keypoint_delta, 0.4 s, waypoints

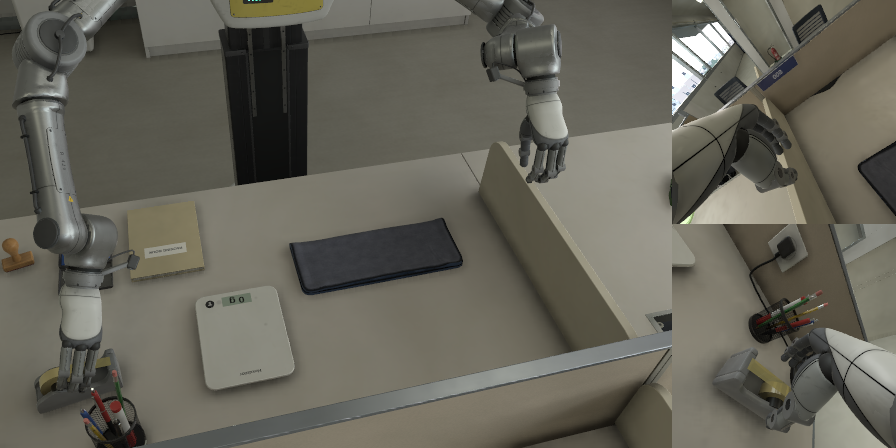R -426 1022 623, -38 90 -21, 32 -8 -95, 81, tips 11 2 134, 25 100 136, 6 99 135, -11 100 131. L 412 837 971, 0 100 0, -25 0 97, 30, tips 15 -27 134, 25 -73 135, 6 -74 136, -11 -74 131. Camera 1101, 3 72 69, 100 -4 0

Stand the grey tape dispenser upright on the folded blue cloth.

R495549499506499480495502518t501518500i500490500m500493500r500496500 L500500500499500504501500495t500500500i500500500m500500500r500500500
